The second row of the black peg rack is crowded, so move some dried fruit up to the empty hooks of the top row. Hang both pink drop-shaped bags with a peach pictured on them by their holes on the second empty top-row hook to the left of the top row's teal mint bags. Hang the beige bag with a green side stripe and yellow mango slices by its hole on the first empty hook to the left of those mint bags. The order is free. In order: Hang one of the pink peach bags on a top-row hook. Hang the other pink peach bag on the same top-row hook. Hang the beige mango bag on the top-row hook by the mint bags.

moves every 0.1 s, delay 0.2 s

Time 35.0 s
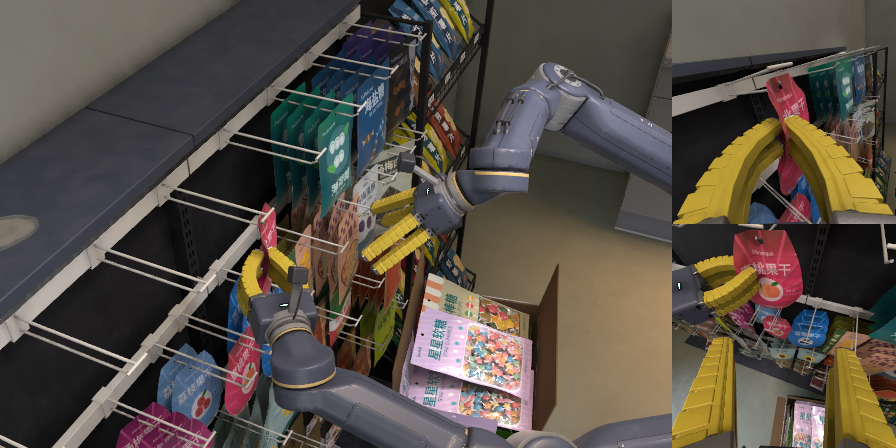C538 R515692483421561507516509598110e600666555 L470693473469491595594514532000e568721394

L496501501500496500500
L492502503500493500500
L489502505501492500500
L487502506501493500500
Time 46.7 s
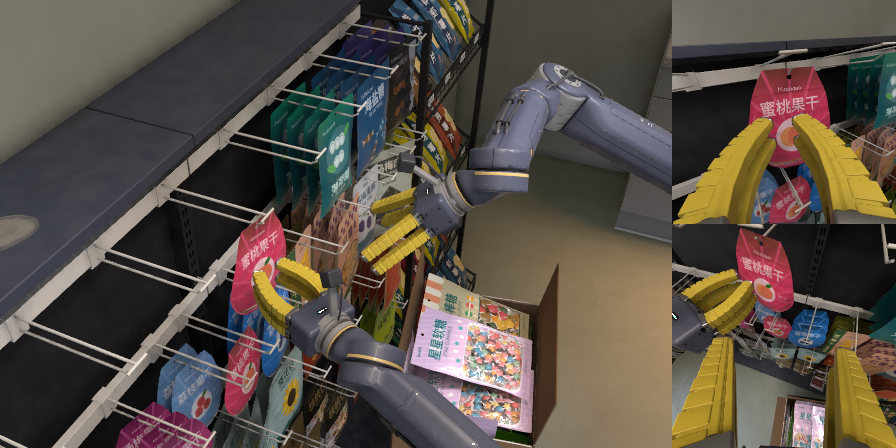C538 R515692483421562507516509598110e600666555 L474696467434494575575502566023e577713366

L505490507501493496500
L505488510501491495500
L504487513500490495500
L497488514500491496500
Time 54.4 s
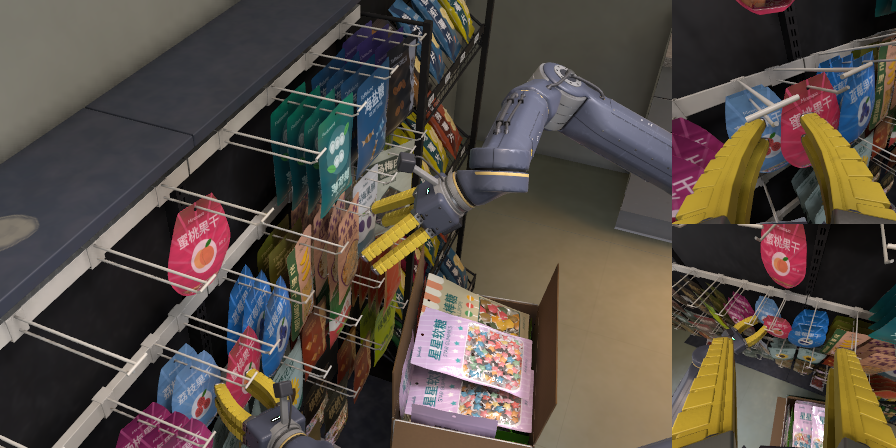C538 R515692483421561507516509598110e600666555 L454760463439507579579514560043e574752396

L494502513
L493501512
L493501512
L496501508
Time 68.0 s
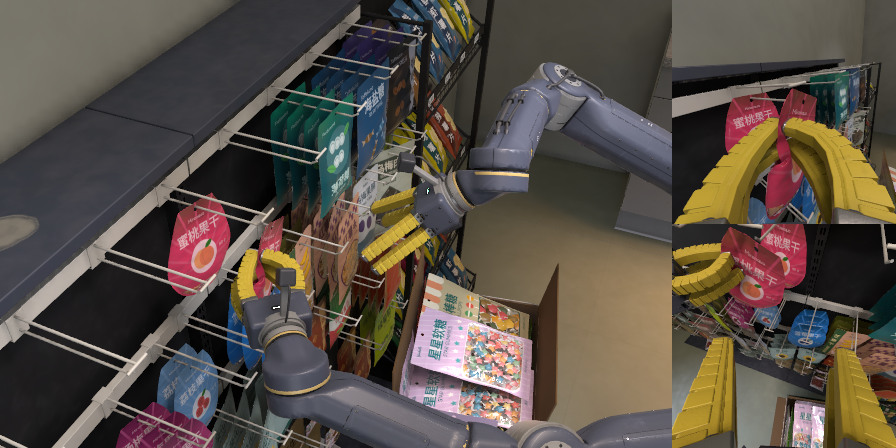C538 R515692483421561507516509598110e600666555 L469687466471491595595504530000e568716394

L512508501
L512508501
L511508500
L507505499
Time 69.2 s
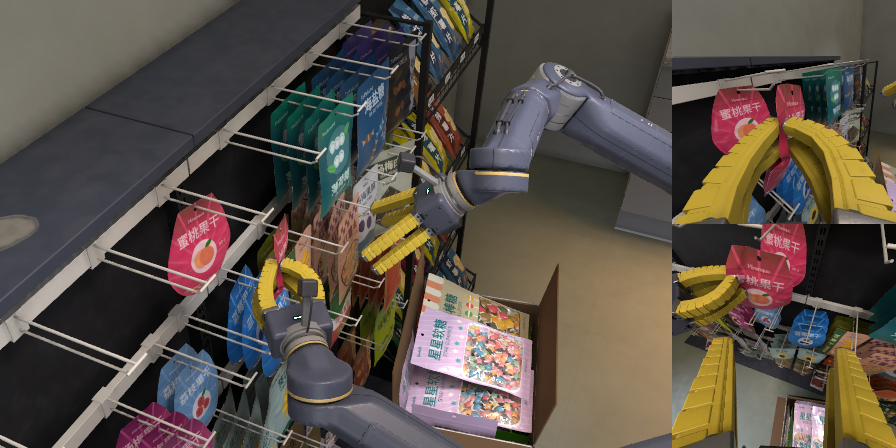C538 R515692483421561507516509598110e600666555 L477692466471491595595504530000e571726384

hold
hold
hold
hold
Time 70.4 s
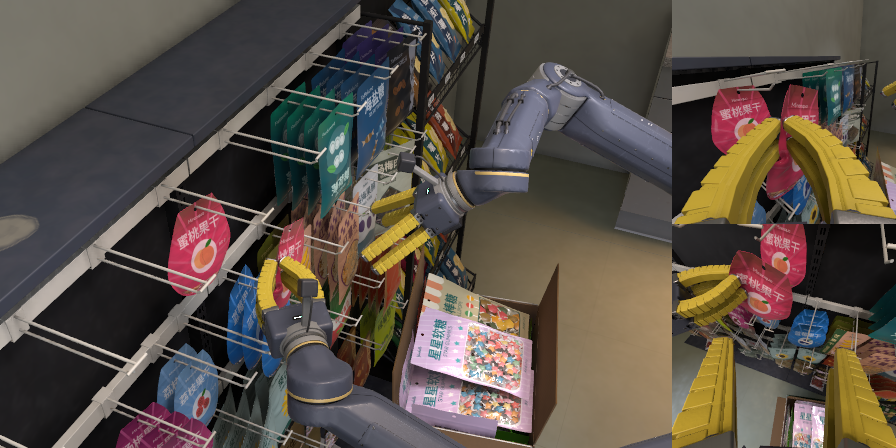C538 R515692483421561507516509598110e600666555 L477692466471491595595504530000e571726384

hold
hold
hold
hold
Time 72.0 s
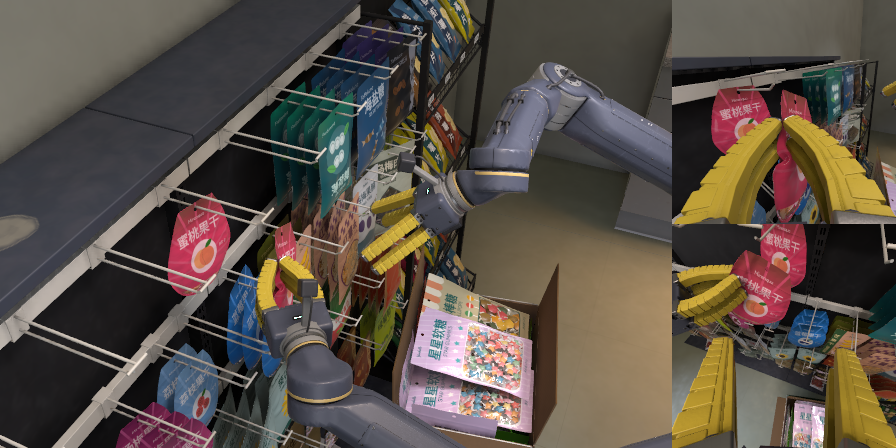C538 R515692483421561507516509598110e600666555 L477692466471491595595504530000e571726384

hold
hold
L498494497
L495489494
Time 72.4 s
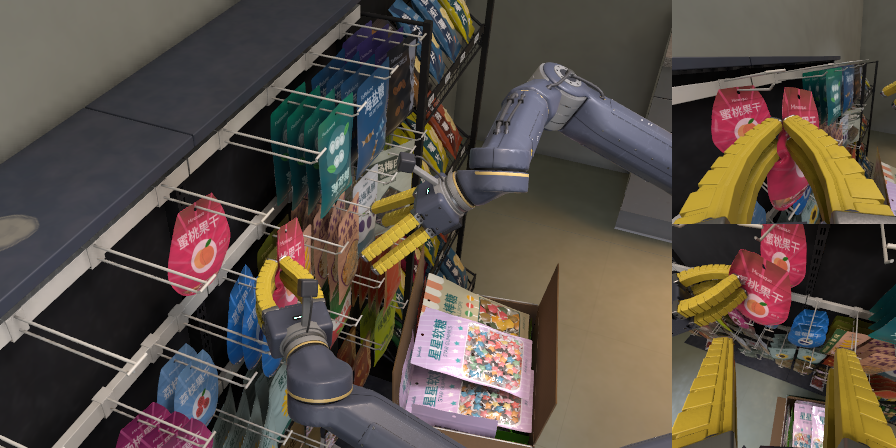C538 R515692483421561507516509598110e600666555 L477692466471491595595504530000e571726384

L494486493
L493488494
L490491497
L488496499
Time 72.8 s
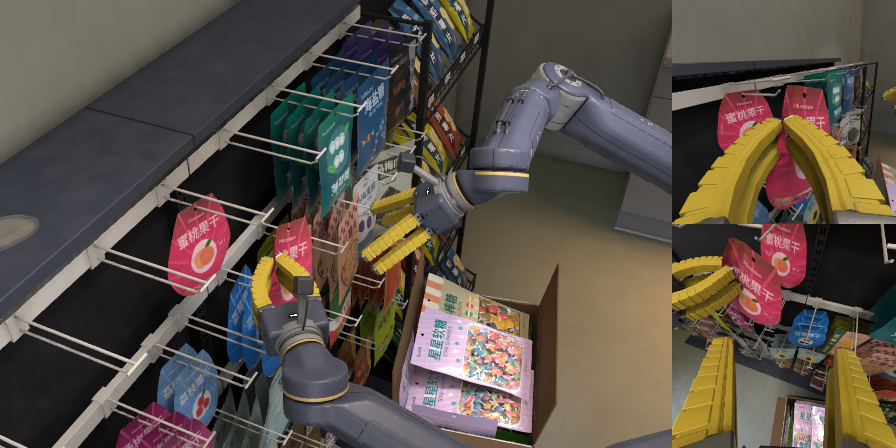C538 R515692483421561507516509598110e600666555 L475689464471491595595504529000e570722385

L486498501
L487500502
L492499502
hold
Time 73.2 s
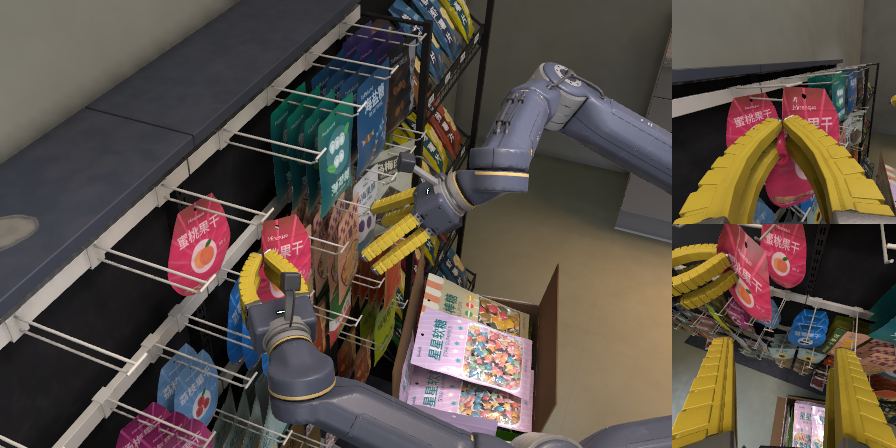C538 R515692483421562507516509598110e600666555 L470686463471491595596504529000e569716391

hold
hold
hold
hold
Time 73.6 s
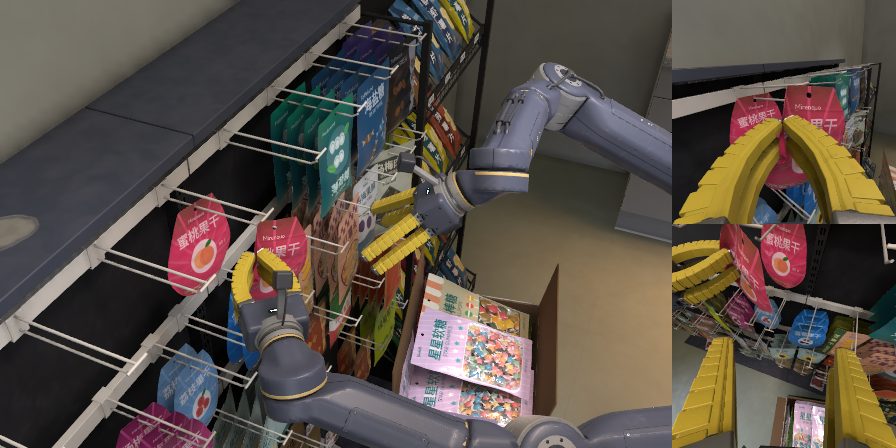C538 R515692483421561507516509598110e600666555 L468686464471491595595504530000e568714395

hold
hold
hold
hold
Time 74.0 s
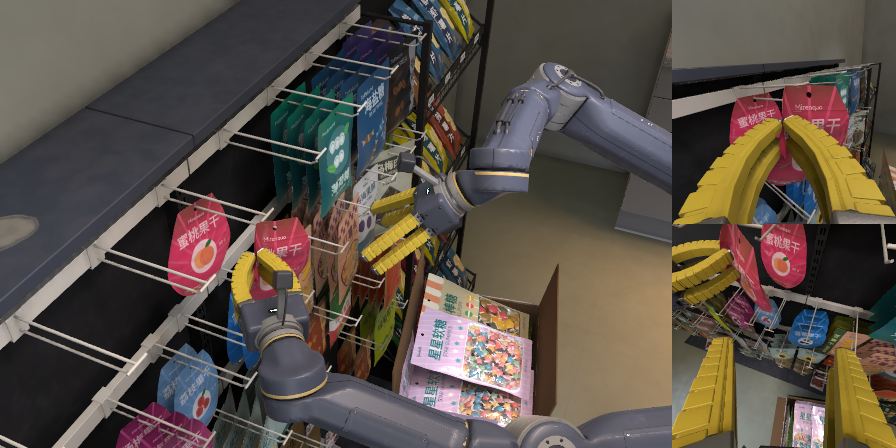C538 R515692483421561507516509598110e600666555 L468686464471491595595504530000e568714395

hold
hold
hold
hold
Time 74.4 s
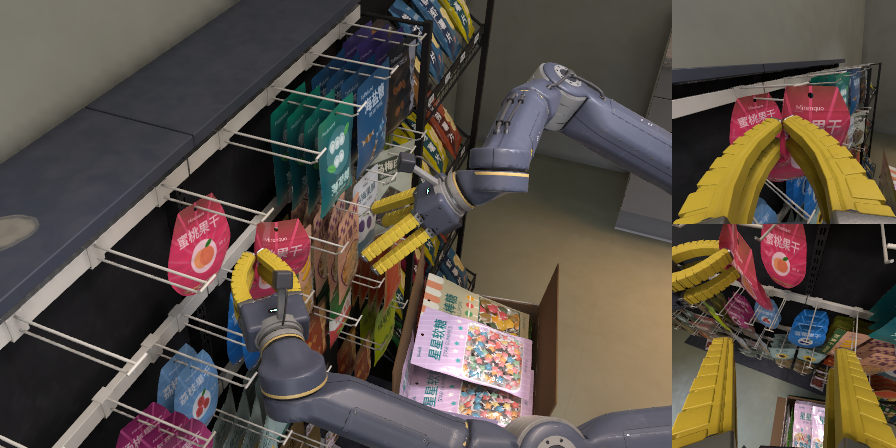C538 R515692483421561507516509598110e600666555 L468686464471491595595504530000e568714395

hold
hold
hold
hold
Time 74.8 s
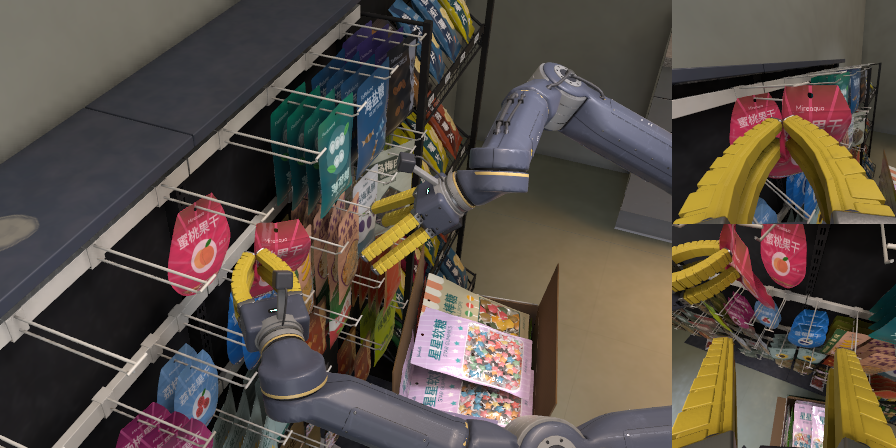C538 R515692483421561507516509598110e600666555 L468686464471491595595504530000e568714395

hold
hold
hold
hold
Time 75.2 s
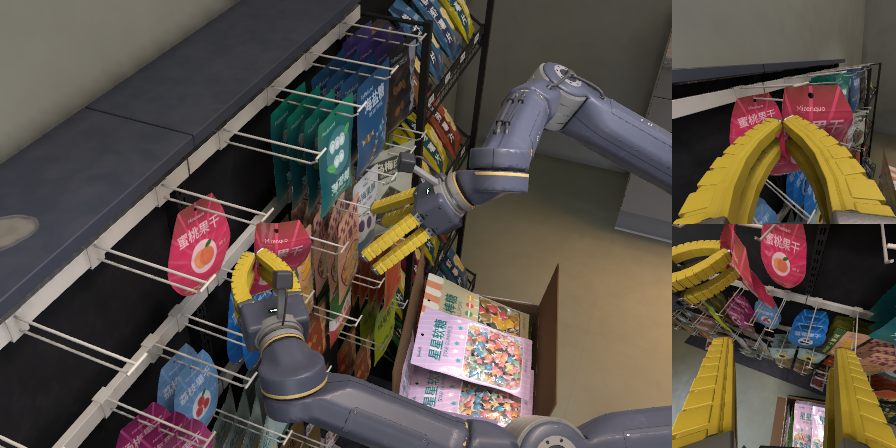C538 R515692483421561507516509598110e600666555 L468686464471491595595504530000e568714395

hold
hold
hold
hold
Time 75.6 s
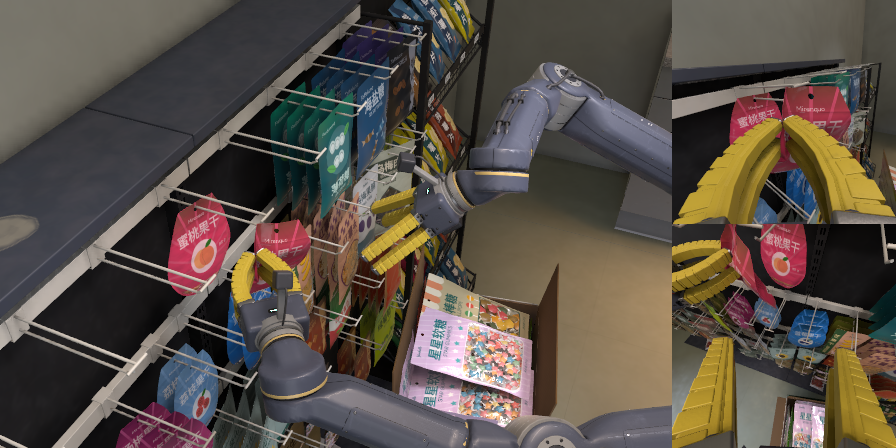C538 R515692483421561507516509598110e600666555 L468686464471491595595504530000e568714395

hold
hold
hold
hold
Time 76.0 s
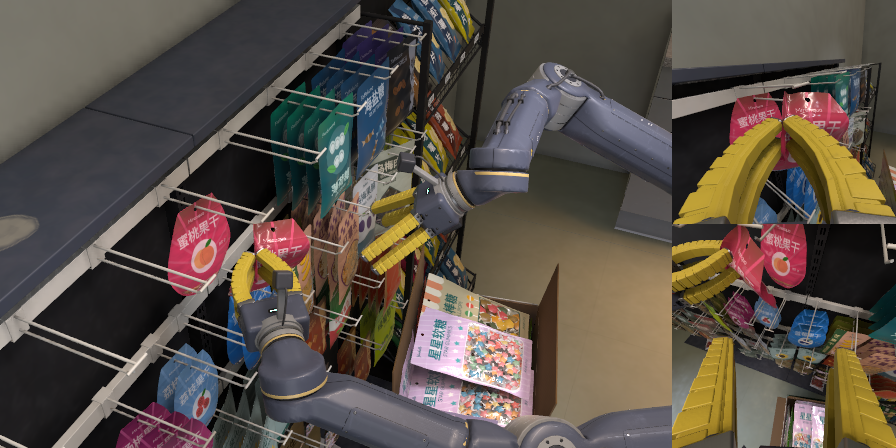C538 R515692483421561507516509598110e600666555 L468686464471491595595504530000e568714395

hold
hold
L499500500500499500500
L500500500500495500500
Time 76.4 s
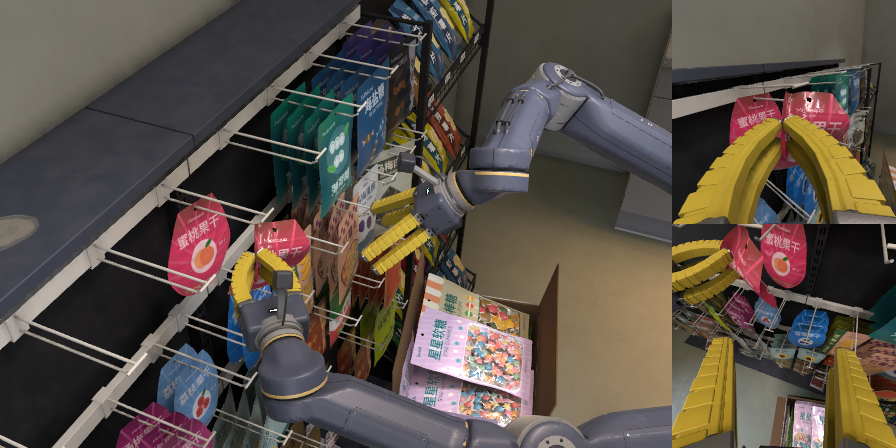C538 R515692483421561507516509598110e600666555 L468686464471491595595504530000e568714395

L502500500500489500500
L504500500500486500500
L504499500501486500500
L504499501501486500500
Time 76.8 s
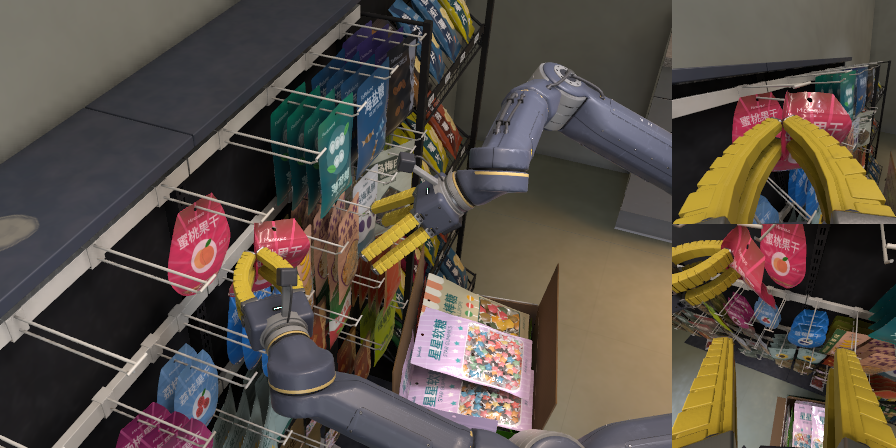C538 R515692483421561507516509598110e600666555 L468686464464492593593504537000e569718389

L503499501501486500500e509499474
L501499501500489501500
L498499502500493501500
L497501502500496500500
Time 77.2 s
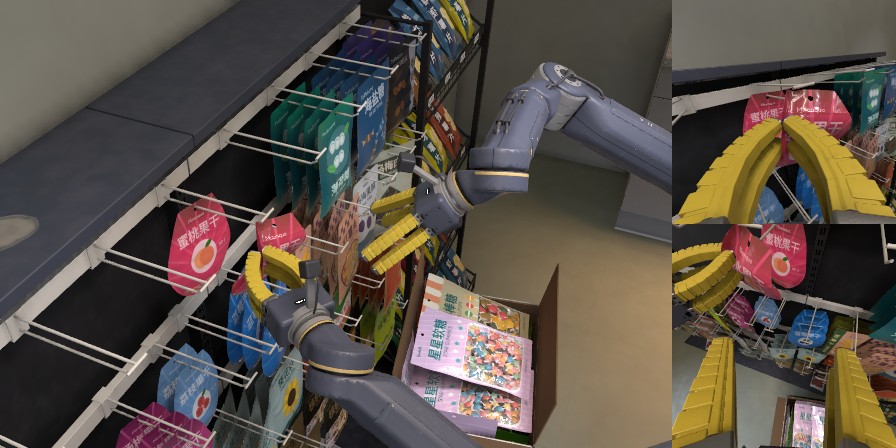C538 R515692483421561507516509598110e600666555 L470686464446491583584504555000e573723377

L499500501
hold
hold
hold
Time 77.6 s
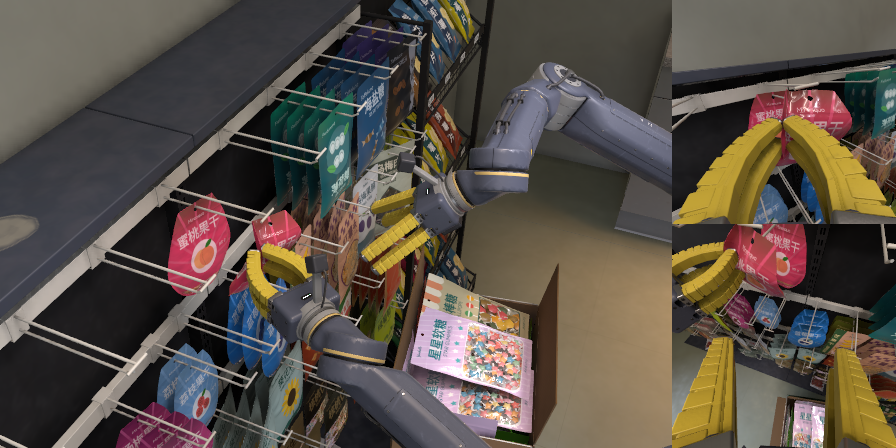C538 R515692483421561507516509598110e600666555 L469686465440491579579504561000e574721375

hold
hold
hold
hold
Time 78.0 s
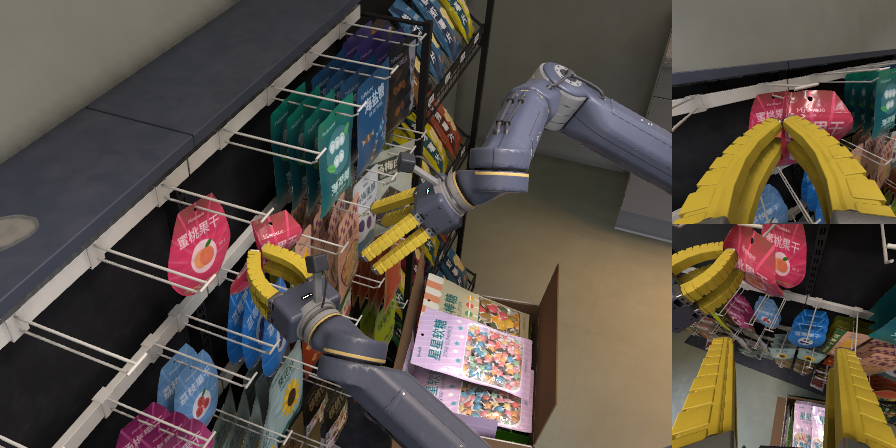C538 R515692483421561507516509598110e600666555 L469686465440491579579504561000e574720374

hold
hold
hold
hold
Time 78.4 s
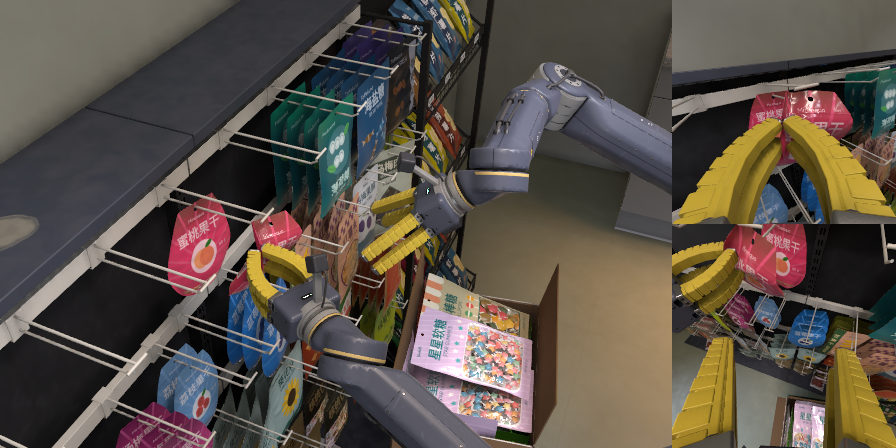C538 R515692483421561507516509598110e600666555 L469686465440491579579504561000e574720374

hold
hold
hold
hold
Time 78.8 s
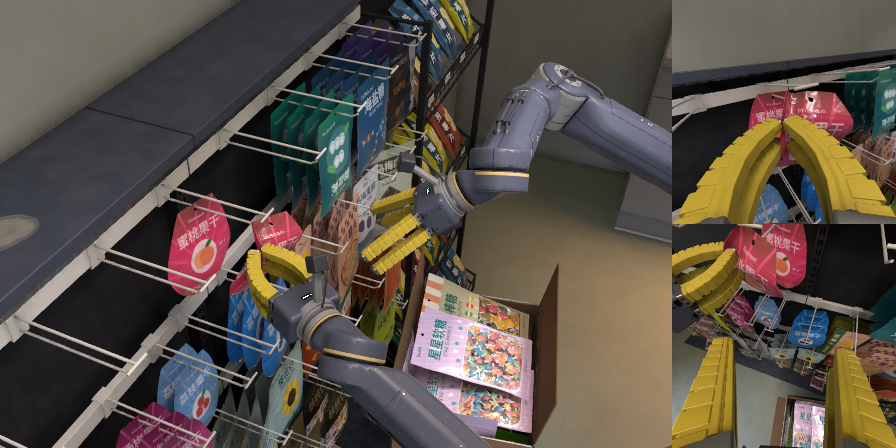C538 R515692483421561507516509598110e600666555 L469686465440491579579504561000e574720374

hold
hold
hold
hold
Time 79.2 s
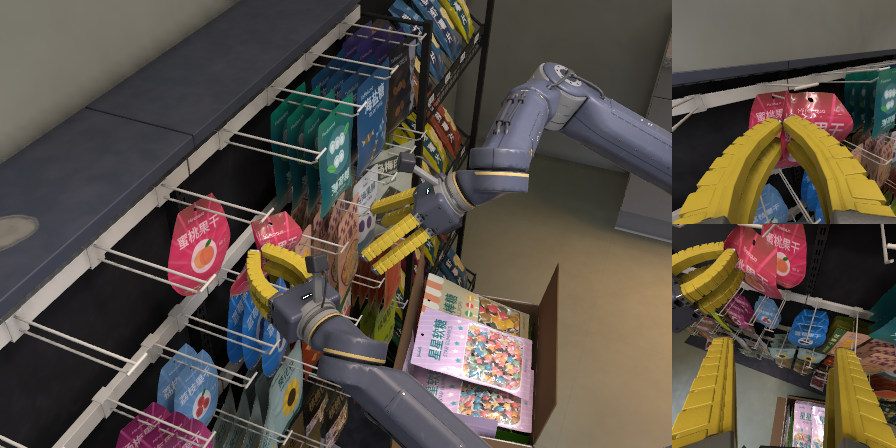C538 R515692483421561507516509598110e600666555 L469686465440491579579504561000e574720374

hold
hold
hold
hold
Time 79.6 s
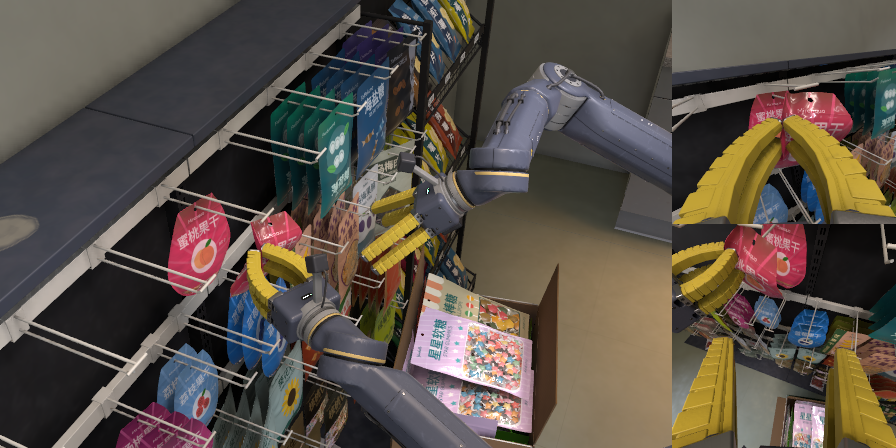C538 R515692483421561507516509598110e600666555 L469686465440491579579504561000e574720374

hold
hold
hold
hold
